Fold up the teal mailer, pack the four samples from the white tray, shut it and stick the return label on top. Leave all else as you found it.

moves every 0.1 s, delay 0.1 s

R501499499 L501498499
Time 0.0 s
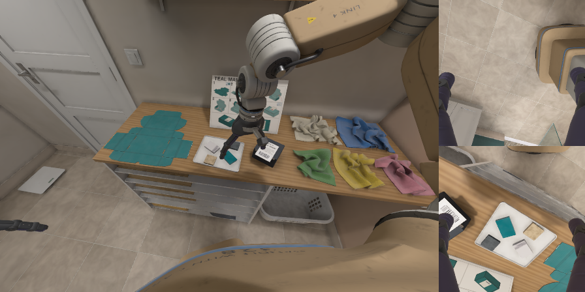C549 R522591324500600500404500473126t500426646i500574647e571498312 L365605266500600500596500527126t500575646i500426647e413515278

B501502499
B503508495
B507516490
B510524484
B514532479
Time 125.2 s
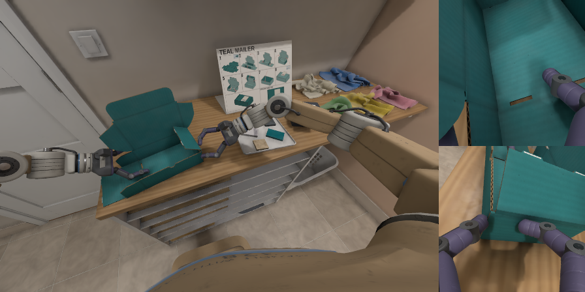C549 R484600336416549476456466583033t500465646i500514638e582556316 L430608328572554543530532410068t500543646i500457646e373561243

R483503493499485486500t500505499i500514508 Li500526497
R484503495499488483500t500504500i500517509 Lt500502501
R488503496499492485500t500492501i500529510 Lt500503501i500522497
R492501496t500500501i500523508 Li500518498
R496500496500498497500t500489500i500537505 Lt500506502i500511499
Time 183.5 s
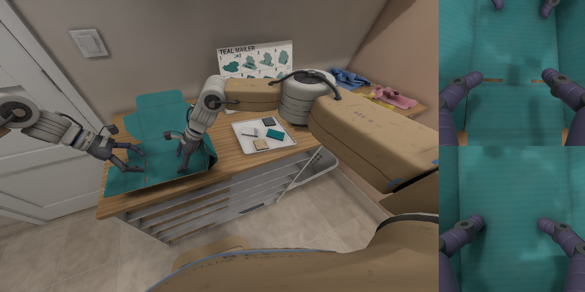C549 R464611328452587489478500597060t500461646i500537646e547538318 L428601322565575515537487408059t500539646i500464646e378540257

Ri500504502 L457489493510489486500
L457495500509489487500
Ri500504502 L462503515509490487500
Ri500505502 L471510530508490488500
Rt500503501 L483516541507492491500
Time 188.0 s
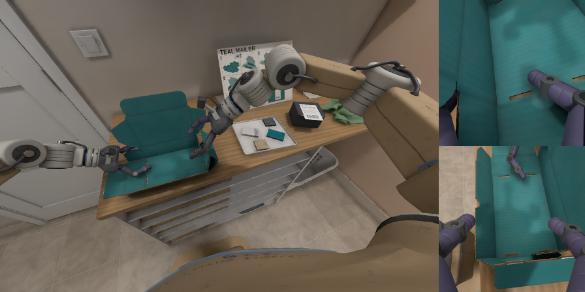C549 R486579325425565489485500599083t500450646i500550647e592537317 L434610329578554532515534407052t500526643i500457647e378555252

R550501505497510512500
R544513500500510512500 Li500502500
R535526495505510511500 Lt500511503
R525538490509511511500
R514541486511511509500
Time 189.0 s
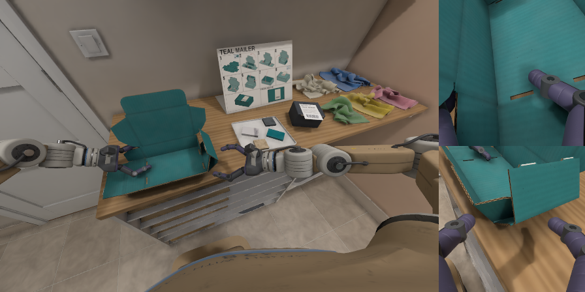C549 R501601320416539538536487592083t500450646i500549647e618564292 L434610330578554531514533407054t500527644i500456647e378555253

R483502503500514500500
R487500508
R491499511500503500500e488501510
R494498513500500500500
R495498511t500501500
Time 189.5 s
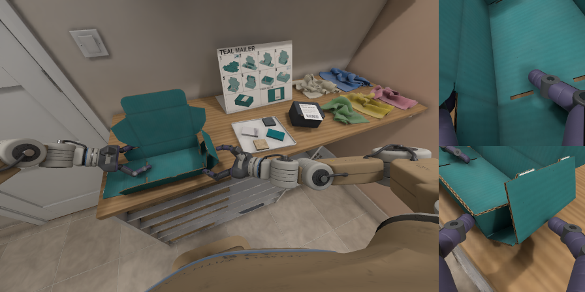C549 R496601325420539546545487589084t500449646i500549647e610570296 L434610330578554531514533407054t500527644i500456647e378555253

R497498507500499500500
Rt500502500
hold
hold
R498499500501496500500t500502500
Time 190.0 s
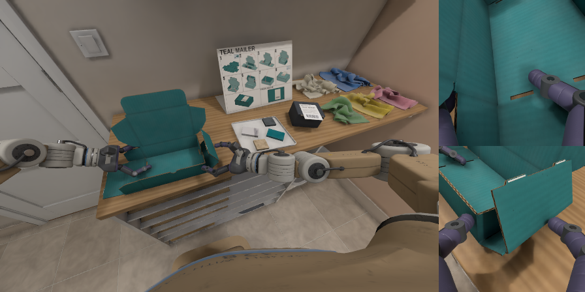C549 R495601327420539545544487589084t500450646i500549647e610569297 L434610330578554531514533407054t500527644i500456647e378555253

R497499501501492499500
R498499502501490499500t500502500
R498498502501490499500
R497498501502490499500
R496498501503489498500
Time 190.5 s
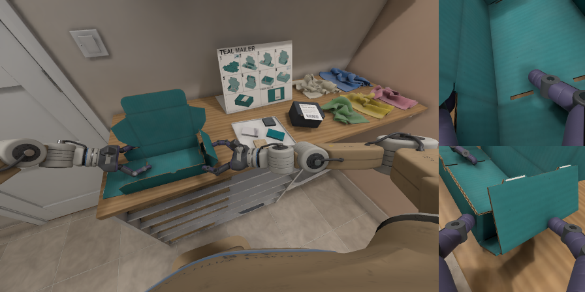C549 R494601327414539533529484594083t500450646i500550647e610564299 L434610330578554531514533407054t500527644i500456647e378555253

R495498501504489498500i500499500
R494497501504488497500
R492496500505486496500i500498500
R491496501506484495500
R491496501506484494500
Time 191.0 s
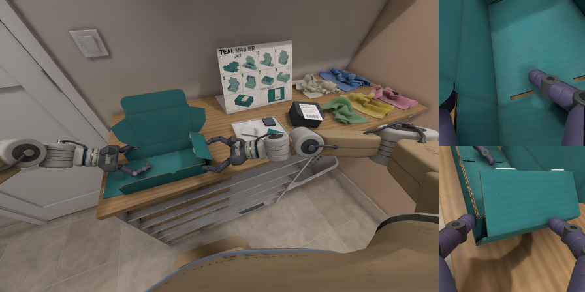C549 R491600328411542516506475597082t500451646i500549646e607560304 L434610330578554531514533407054t500527644i500456647e378555253

R491496500506484493500
R492496499505485492500
R492496499504487491500
R492497499503490490500
R492499498502492489500e476481516
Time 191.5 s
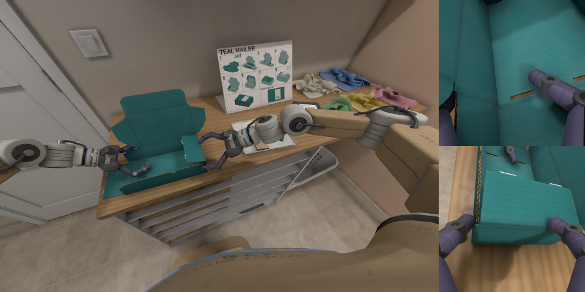C549 R487599327416554499479468592083t500450646i500550646e599553311 L434610330578554531514533407054t500527644i500456647e378555253

R493501498500492487500t500502501
R493501499498493487500
R496501499498496491500
Ri500497501
hold
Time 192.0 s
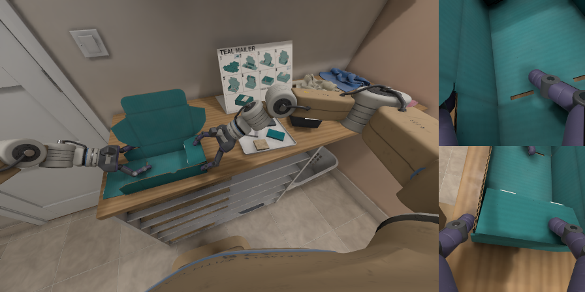C549 R485600327426567491466474590083t500451647i500550646e590545317 L435610330578554531514533407054t500527644i500456647e378555253

Rt500501500
hold
Lt500510501i500509500
Rt500503500i500496500 Lt500521500i500513500
Rt500506500i500491500 Lt500529499
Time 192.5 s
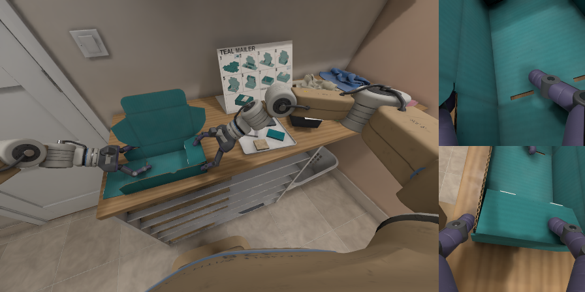C549 R485600327426567491466474590082t500451647i500549647e589545317 L435610330578554532515533407054t500528643i500458647e378555253

Rt500509499i500487499 Lt500533499
Rt500506500i500491500 Lt500537498
Rt500507500 Lt500533499i500505499
Rt500505500i500498500 Lt500526501
Rt500503500i500499500
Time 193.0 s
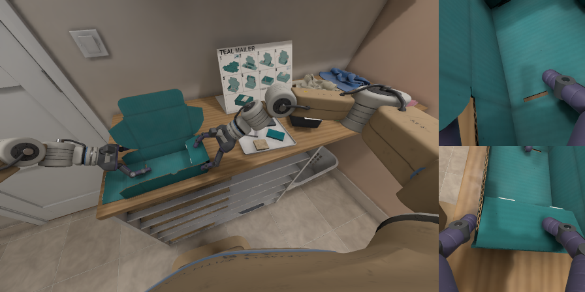C549 R485600327426567491465474590073t500453646i500542647e589545317 L434609330578553532515534407058t500542643i500468646e378555253

Ri500501500
Rt500502500
Ri500502500
hold
Rt500502500
hold
R499499499500499500500t500501500i500502500 L502509494503500503500
R499499498500498500500 L502508493506500504500
R499499497500498499500i500502500 L502507492508499504500
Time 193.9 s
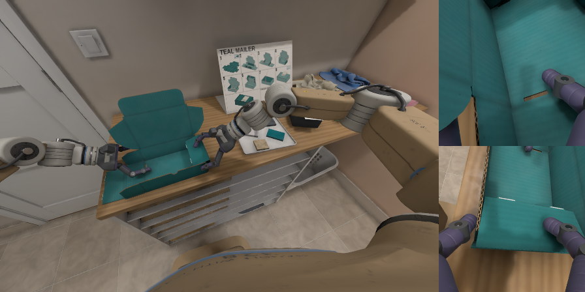C549 R485600327426567490464474590075t500453646i500544647e589545317 L434609330578554532514536408058t500542644i500467646e377555251

R499499497500497499500 L502507493508499504500
R499499497500497499500 L502507493508500504500
R500499498501497499500 L502507493508500504500
R500499498 L502508494506500503500
hold
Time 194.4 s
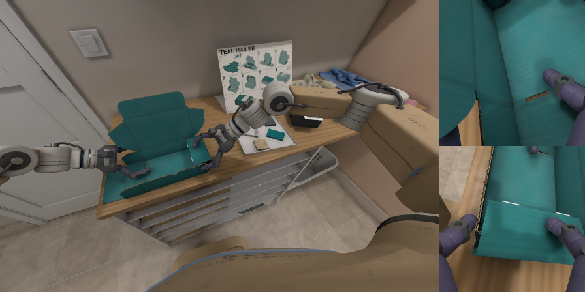C549 R485600326428568487459474588077t500453646i500546646e587544317 L435607329575553540513548413059t500542644i500466646e374557246

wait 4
R500500501
hold
hold
hold
R498500500499499498500t500502500
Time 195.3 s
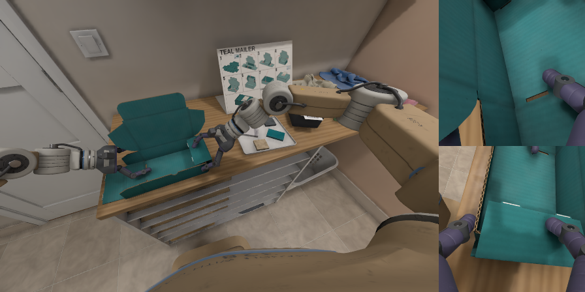C549 R485600326428568487459474588077t500453646i500546646e587544318 L435607329575552540513548413059t500542644i500466646e374557246

R497501501498498496500
R496500501498497495500
R497501500498497494500t500503500
R497501499498497493500
R498502499499497493500t500504499i500499501
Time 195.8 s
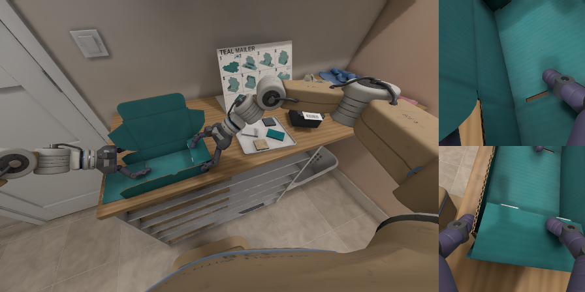C549 R483600326435573481453481586079t500452646i500547646e580541320 L435607329575552540513549413059t500542644i500466646e374557246

R499502499499498494500t500505499
hold
R500503499t500504500
hold
R501503499499501500500
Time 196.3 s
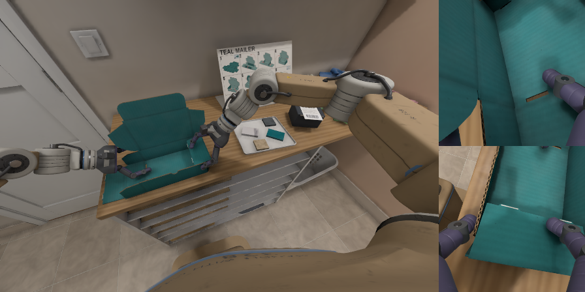C549 R483600327438576480451482585077t500454645i500547646e577539320 L435607330575552540513549414059t500542644i500466646e374557247

R504502499499505505500t500503501i500498502
R507501499499508509500
R510500500499510510500i500497501
R509499501498510508500i500498500
R508499501497509508500t500508499i500488498
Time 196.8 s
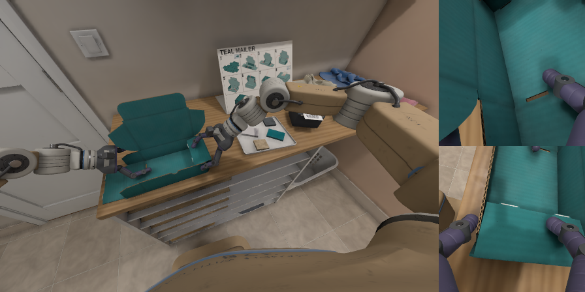C549 R485600326428568487463477590076t500455646i500547648e589546317 L435607329575552540513548413059t500542644i500466646e374557246

R507499500497508508500t500515498i500477496
R507500500498509509500t500515498
R508500501499509508500t500515499
R508501501499509508500t500512499i500492499
R508501502499509508500t500509499i500498500
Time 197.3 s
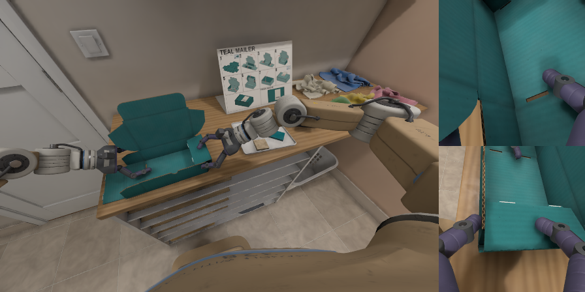C549 R488599327417556497479475595055t500461646i500532645e599553311 L435607330575552541513549414060t500542644i500466646e374557247

R508502501499511508500t500505500i500502501
R508502501500512508500t500504500i500503501
R507501500500512508500t500503500i500503501e515511487
R507501500501512508500t500502499i500504500 Le500500500
R507500499501512507500
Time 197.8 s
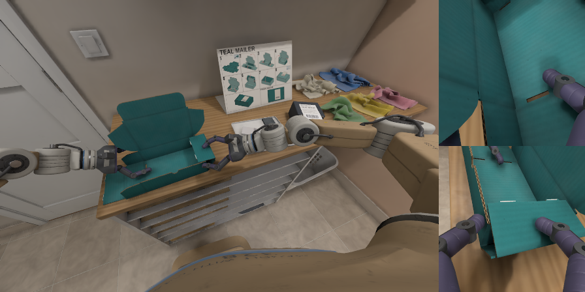C549 R491599327411543513501473596057t500461646i500535646e608559304 L435607330575552541513549414060t500543644i500466646e374556246

R507500498501512506500t500502500i500503500
R506500497501513506500
R506500497501513506500
R505500497500512505500
R505501498498511504500t500501500
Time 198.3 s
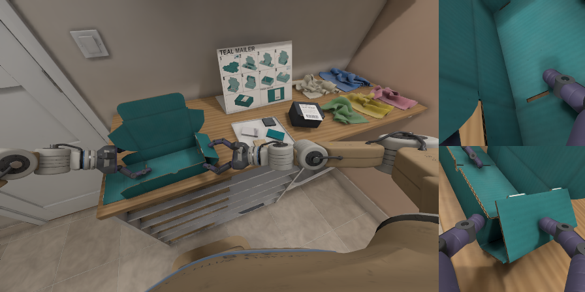C549 R494600327412533533524473593062t500461646i500539646e612566297 L435607330575552540513549414060t500543644i500467646e374556246

R504501497498510503500
R503501497497509502500i500501500
R502502498493509500500
R501502499490507497500
R500501499492504497500t500492499i500507500
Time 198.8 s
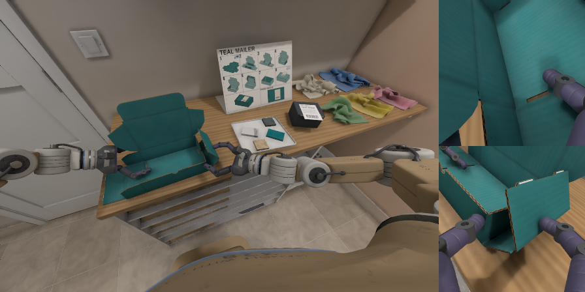C549 R496601326418536544541483590063t500461646i500540646e611570295 L435607330575552541513549414060t500543644i500467646e374556247

Rt500490499i500507500
Rt500490499i500506500
Ri500502500
R500499499
Rt500500501
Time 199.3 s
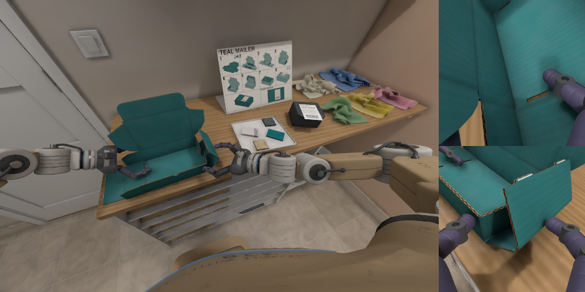C549 R496601326419538544542485590081t500449645i500546646e610569296 L435607330575552540513549414060t500543644i500467646e374556246

Rt500501501
Rt500502501
R499499501500497500500t500503500
R498498503499493499500t500503500
R497498505499490498500t500503500
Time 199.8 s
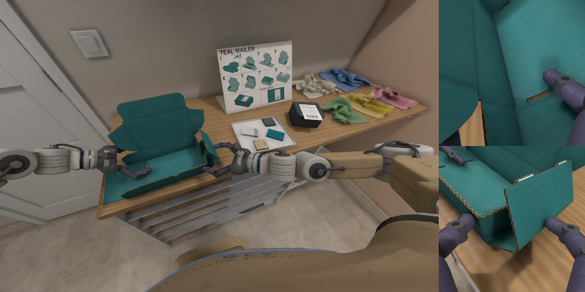C549 R495601327417539540537485592080t500450646i500546646e611567297 L435607330575552541513549414060t500543644i500467646e374556247

R497498505499489498500t500504500
R497498504499489498500
R497498503500488496500t500505500
R496497502501488495500i500498500
R494496501502488495500t500505500
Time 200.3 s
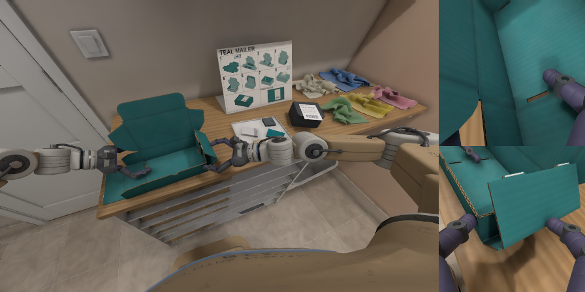C549 R494601328413543523518484597079t500452646i500547646e610561302 L435607330575552541513549414060t500543644i500467646e374556247

R494496501502489495500
R495496501502489493500i500498501
R494496501502490492500
R494496500502491492500
R494496500502491491500e482483516
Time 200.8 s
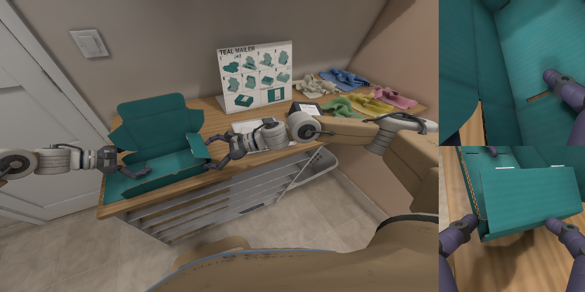C549 R491600328415553509498479598075t500455646i500546647e604555308 L435607329575552540513548414060t500543644i500467646e374556246

R494496500503492490500
R494496500503492490500t500501500
R495496500503492490500
R494496499504493488500
R493497498505493486500
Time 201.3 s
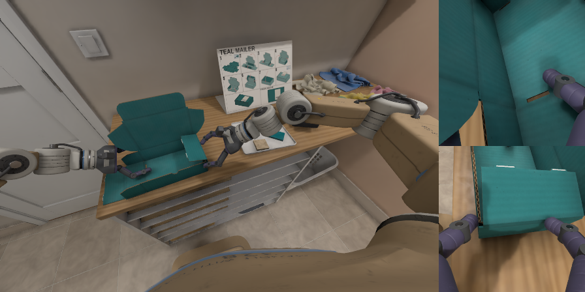C549 R489598328425567501480476595075t500454646i500545647e595546315 L435607329575552540513548414060t500543644i500467646e374556246

R493498498506494486500
R492499497505495488500t500501500
R493500497503496492500
hold
hold
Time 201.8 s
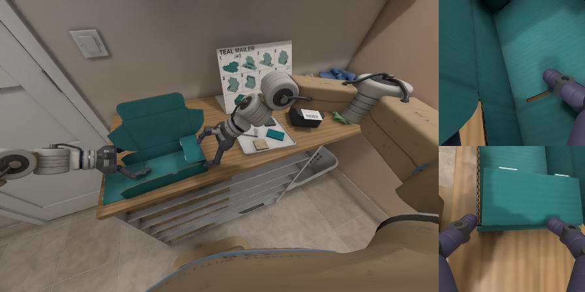C549 R488598328437578503471473592078t500453646i500547646e585540319 L434607329575552540513549414060t500543644i500467646e373556246

R495502496499499499500
R494504496498499499500
R493505496i500497501
R492506496498498499500
hold
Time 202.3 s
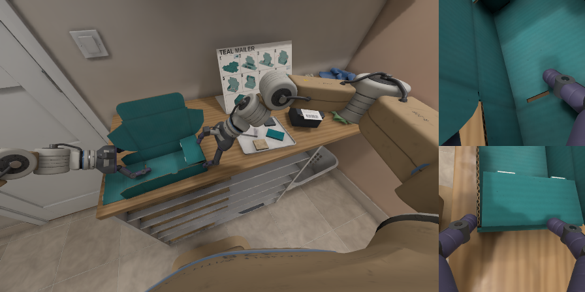C549 R487598328437578503472474592078t500453646i500548645e584540319 L434607330575552541513549414060t500543644i500467646e373556247

R493506496t500501501i500496502
hold
hold
Rt500502500i500496502
hold
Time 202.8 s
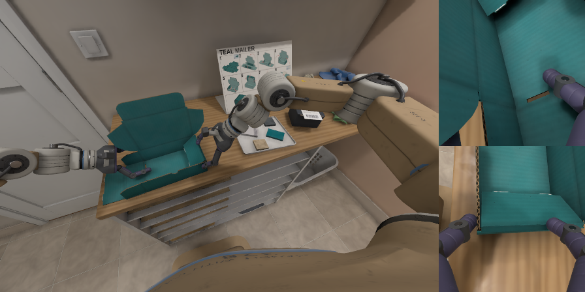C549 R486599328437578503472474592078t500453647i500547646e584540319 L434607330575552540513548413060t500543644i500467646e373556247

Ri500495502
hold
R496506497t500502499
R495509496i500495502
R496510496
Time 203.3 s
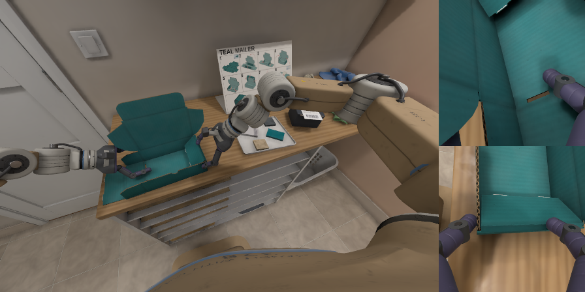C549 R486599328437578503472473592078t500453646i500547646e584541319 L434607330575552541513549414060t500543644i500467646e373556247

R496511497t500503500i500494503
hold
hold
hold
Ri500496500
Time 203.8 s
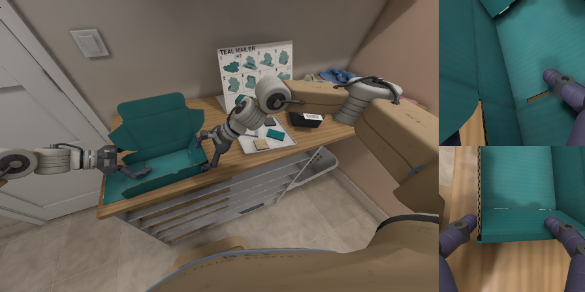C549 R486601327438578501470475592075t500454646i500545649e583542319 L435607330575552540513548414060t500543644i500467646e374556247

Rt500502500i500496499
hold
hold
R498502500497495494500t500500501i500498499
R495503500495490488500t500499501
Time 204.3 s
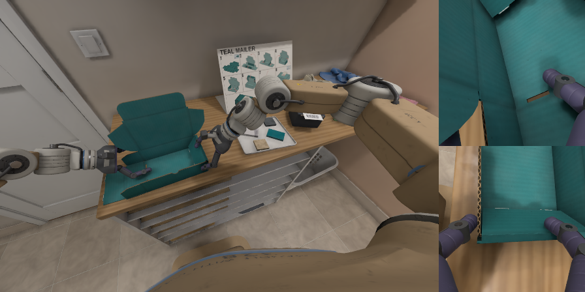C549 R485601327440580498467477591075t500454646i500545647e580541320 L435607330575552541513549414060t500543644i500467646e374556246

R493503500495489486500i500500499
R494502499495490487500
R496502499495493489500i500502500
R497502499496495491500i500502500
R499501499498497495500i500502500
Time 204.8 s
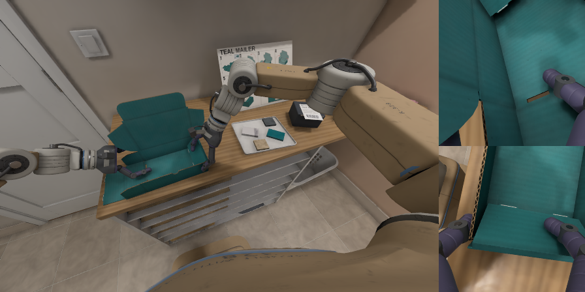C549 R483603327459589482449494586077t500452647i500545647e562533321 L435607329575552540513548414060t500543644i500467646e374556246

R500499499499499498500i500502500
R501499499i500502500
Rt500500499i500502500
Ri500502500
Ri500502500
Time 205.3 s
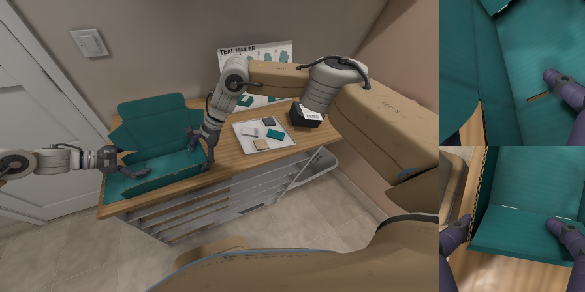C549 R483604327461590481448496586079t500452646i500547647e560532320 L435607329575552541513549414060t500543644i500467646e374556246

hold
Rt500501500 Lt500521500
L501508495t500509501i500501500
L501506495t500501500i500499500
L501502496t500504500i500498500
Rt500502500 L499497497i500499500
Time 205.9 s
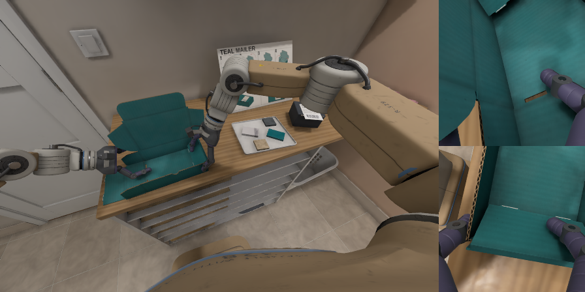C549 R483604327461590481449496586080t500451646i500548647e560532320 L435607328575553540513548413060t500539644i500463646e374556245

L487493494
L471491490t500505500
L458491485i500499500
L453493481500500500500t500501501i500492500
Rt500501501i500499500 L459491476495499498500t500499501
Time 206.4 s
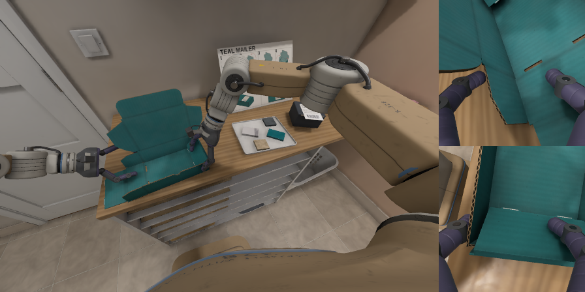C549 R483603327461590481449496586081t500452646i500549646e561532320 L419604323574553541512549414069t500546645i500461647e369551238

L471489470489498496500t500498501
L485486466484497495500t500499501
Ri500497500 L495482465482496495500
Rt500505499i500491500 L511474473485497496500
Rt500509499i500485499 L527466485490498499500
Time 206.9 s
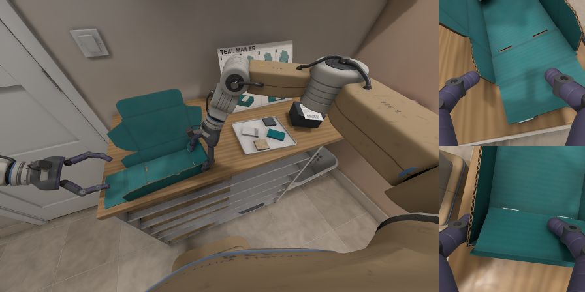C549 R483603327461590481448496586078t500453646i500547646e561532320 L412596307576556532521526406073t500545646i500455647e364545229

Ri500487500 L541469499493498501500e500491508
Rt500508500i500491500 L548481511494497502500
Rt500506500i500495500 L552492519494497502500
Rt500505500 L553496521493496502500
Rt500504500i500497500 L552498522493496502500
